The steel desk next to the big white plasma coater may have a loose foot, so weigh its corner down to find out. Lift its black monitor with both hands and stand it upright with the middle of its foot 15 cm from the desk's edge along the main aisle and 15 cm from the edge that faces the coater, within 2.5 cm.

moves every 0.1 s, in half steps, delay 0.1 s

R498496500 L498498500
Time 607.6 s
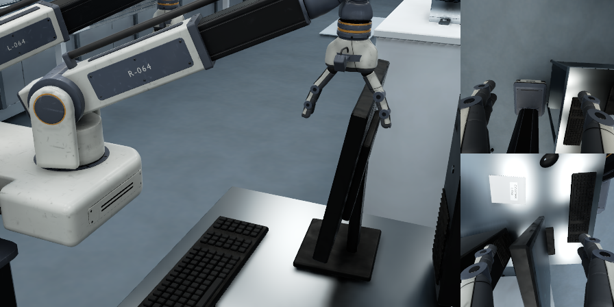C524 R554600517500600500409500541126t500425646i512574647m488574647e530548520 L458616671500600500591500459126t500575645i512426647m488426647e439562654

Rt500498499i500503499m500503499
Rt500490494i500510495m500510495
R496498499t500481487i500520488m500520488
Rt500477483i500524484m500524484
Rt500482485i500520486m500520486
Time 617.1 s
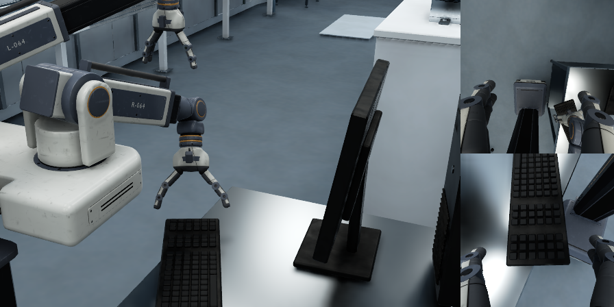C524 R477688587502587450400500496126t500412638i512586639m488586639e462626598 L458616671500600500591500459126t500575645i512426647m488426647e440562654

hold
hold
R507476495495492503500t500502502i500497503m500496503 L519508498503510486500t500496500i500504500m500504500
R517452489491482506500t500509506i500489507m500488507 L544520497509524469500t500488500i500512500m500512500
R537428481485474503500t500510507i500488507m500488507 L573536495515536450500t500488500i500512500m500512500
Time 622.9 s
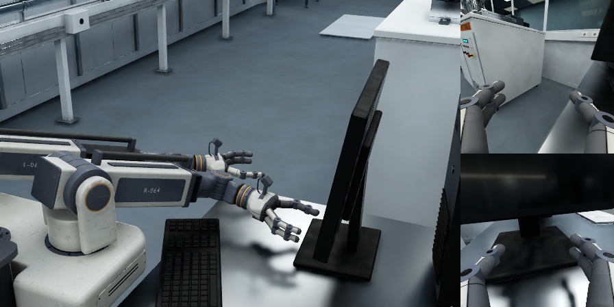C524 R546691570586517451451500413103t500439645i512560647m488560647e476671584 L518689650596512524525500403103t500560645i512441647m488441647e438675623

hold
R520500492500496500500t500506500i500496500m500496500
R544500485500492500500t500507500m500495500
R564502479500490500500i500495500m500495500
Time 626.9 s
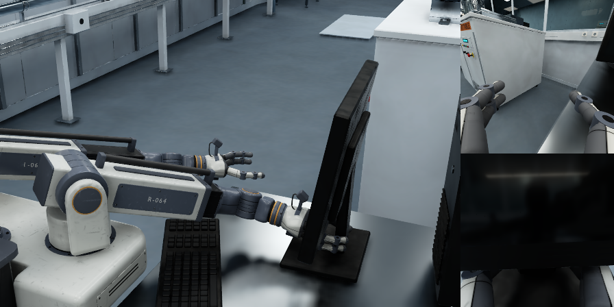C524 R567692558593517466466500406054t500462646i512533647m488533647e489673568 L518689650596512524525500403103t500560645i512441647m488441647e438675623

Rt500518497i500489498m500489498
R494496501t500499500i500499500m500499500
Rt500498500i500501500m500501500
R494496501500500500500t500497500i500502500m500502500
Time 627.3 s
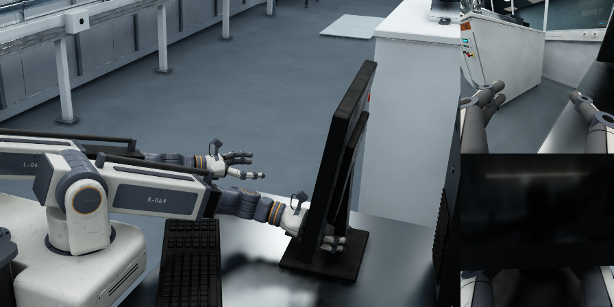C524 R567692558593517467466500406056t500462646i512534647m488534647e489673568 L518689650596512524525500403103t500560645i512441647m488441647e438675623

R493496503t500497500i500503500m500503500
R491498502t500493500i500509500m500509500
R480498506500504500500i500509500m500509500
R465498511500508500500t500497500
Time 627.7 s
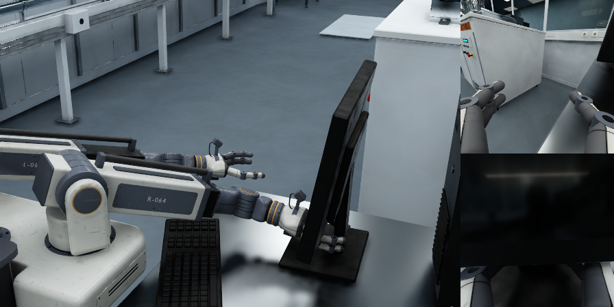C524 R566692558593517467466500406064t500457646i512538647m488538647e488673568 L518689650596512524525500403103t500560645i512441647m488441647e438675623

R445496521500516500500
R425494527500522502500
R406484529495530505500
R392472527494538511500 L499496496
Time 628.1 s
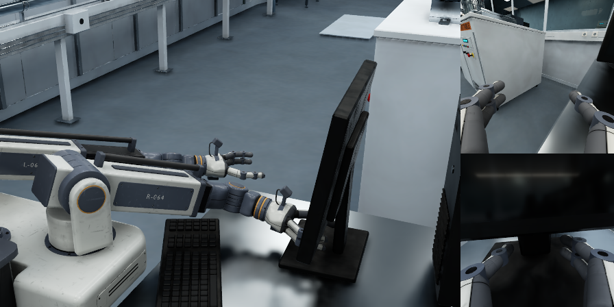C524 R555692562589518457457500410074t500453646i512544647m488544647e481672575 L518689650596512524525500403103t500560645i512441647m488441647e438675623

R387456515505548515500 L503494484500502500500
R391442502522558513500 L508490469502506500500
R411436486540562504500 L516484450502510500500
R434436476552564495500 L521482437502512500500
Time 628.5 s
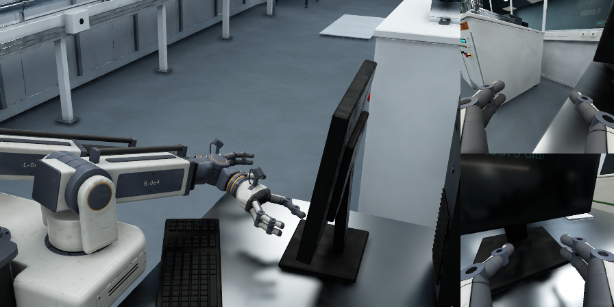C524 R533685565569527433431499428074t500454646i512545647m488545647e473662588 L519688647597512523523500403103t500560645i512441647m488441647e439675621

R456438466558566488500 L523480429502514500500
R470440459559566484500 L523478429502514500500
R480442451559564482500 L521480429502514500500
R485442446559562482500 L521482427502514500500
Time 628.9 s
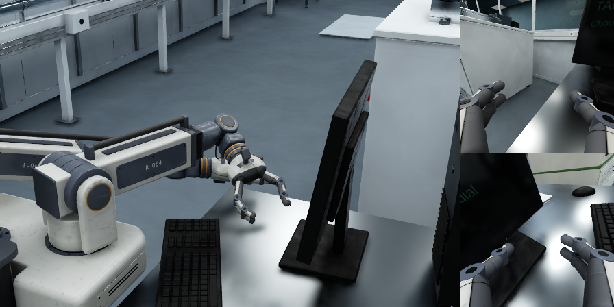C524 R522673559539552424408525470074t500454646i512545647m488545647e479641588 L524685634598512514514502401103t500560645i512441647m488441647e442672614

R492442439559562482500 L519482426502514500500
R496440432559560482500 L519482428502514500500
R498438422561558482500 L519482426502514500500
R498434414563556482500 L517484426502514500500
